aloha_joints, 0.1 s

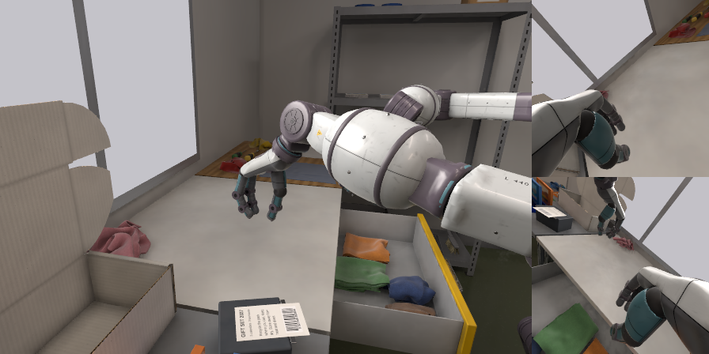R joints 115 48 -84 118 56 -71 57, 720 -87 938, 0 0 -100, 95 30 0, 36, tips 21 29 153, 30 87 155, 6 86 154. L joints 107 37 -67 78 63 -67 21, 949 180 946, 0 0 -100, -95 30 0, 30, tips 22 -33 153, 30 -83 155, 6 -84 154. Torso joints 375. Base. Camera 773 897 1273, 22 -93 -31, -97 -23 1
[1.866, 0.638, -1.161, 1.354, 1.092, -1.162, 0.365, 0.25, 0.022, -0.033, 0.153, 0.030, -0.083, 0.155, 0.006, -0.084, 0.154, 2.004, 0.838, -1.469, 2.058, 0.981, -1.230, 0.988, 0.31, 0.021, 0.029, 0.153, 0.030, 0.087, 0.155, 0.006, 0.086, 0.154, 0.375, 0.000, 0.000, 0.000]

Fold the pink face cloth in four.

[1.865, 0.634, -1.162, 1.344, 1.094, -1.160, 0.360, 0.25, 0.022, -0.033, 0.153, 0.030, -0.083, 0.155, 0.006, -0.084, 0.154, 2.002, 0.836, -1.470, 2.052, 0.981, -1.228, 0.986, 0.31, 0.021, 0.029, 0.153, 0.030, 0.087, 0.155, 0.006, 0.086, 0.155, 0.375, 0.003, 0.000, 0.000]
